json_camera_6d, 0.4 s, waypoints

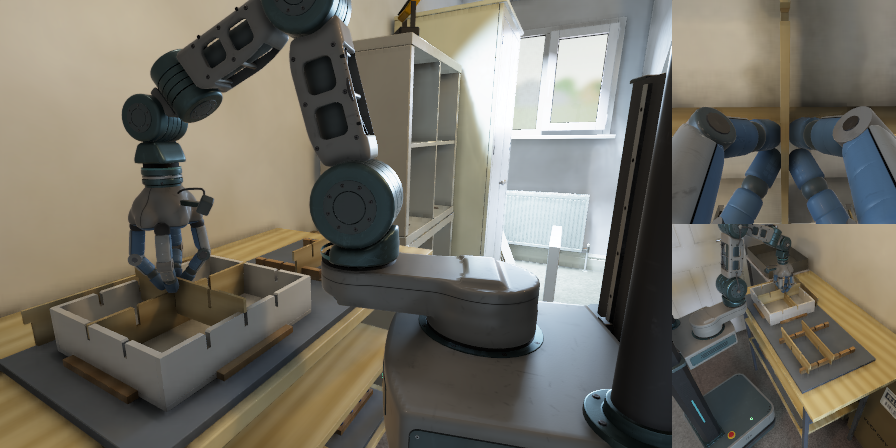R -274 93 640, 1 98 22, -97 6 -23, 13, tips 0 -15 156, 17 0 157, 0 17 157, -15 0 157. Base. Camera 1189, -1 -97 -23
{"arm": {"position": [-0.274, 0.093, 0.640], "rotation": [0.240, 0.209, -0.948, -0.971, 0.061, -0.232], "gripper": 0.013, "thumb": [0.000, -0.015, 0.156], "index": [0.017, 0.000, 0.157], "middle": [0.000, 0.017, 0.157], "ring": [-0.015, 0.000, 0.157]}, "base": [0.000, 0.000, 0.000]}

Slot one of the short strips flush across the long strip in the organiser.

{"arm": {"position": [-0.275, 0.066, 0.633], "rotation": [0.105, 0.220, -0.970, -0.994, 0.033, -0.100], "gripper": 0.033, "thumb": [0.000, -0.026, 0.157], "index": [0.026, 0.000, 0.157], "middle": [0.000, 0.026, 0.157], "ring": [-0.025, 0.000, 0.157]}, "base": [0.000, 0.000, 0.000]}
